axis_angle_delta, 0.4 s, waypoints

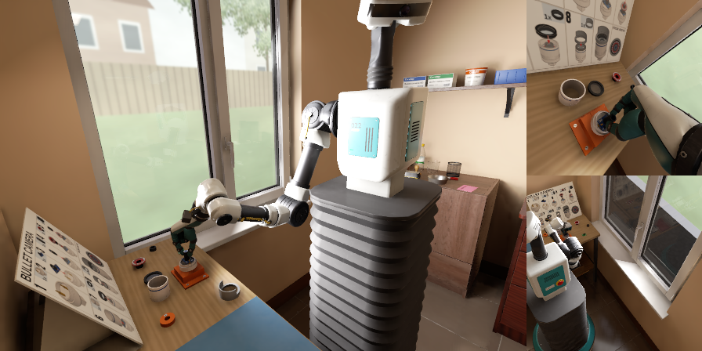R 473 -353 83, 1 0 -100, 49 -87 1, 3, tips 15 34 124, 16 59 125, 7 45 62, -10 42 56, -22 42 51. Base. Camera 742 326 520, -64 -72 -28, -74 68 -5

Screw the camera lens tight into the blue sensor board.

position: 0.0 0.0 0.0; rotation: -0.01 0.03 -1.00 28.7; gripper: 0.0; thumb: 0.2 1.3 -0.4; index: 0.2 -1.3 -0.5; middle: 0.0 0.0 0.0; ring: 0.0 0.0 0.0; little: 0.0 0.0 0.0
base: 0.0 0.0 0.0
